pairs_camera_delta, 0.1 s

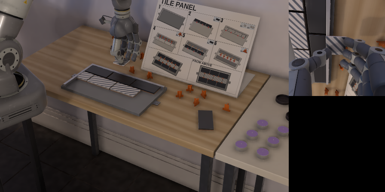R -78 -156 1707, 2 83 56, 51 -49 71, 26, tips 0 -25 176, 30 24 179, 0 24 178, -30 20 177. Base. Camera 906, -2 -83 -56

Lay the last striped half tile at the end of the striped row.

position x=+25 y=+29 z=-46 rotation rx=+0.0 ry=+0.5 rz=+0.3 grip=-15 thumb thumb_x=+0 thumb_y=+6 thumb_z=-2 index index_x=+0 index_y=-4 index_z=-1 middle middle_x=+0 middle_y=-4 middle_z=-1 ring ring_x=+0 ring_y=+0 ring_z=+0 | base forward=+0 left=+0 turn_left=+0.0
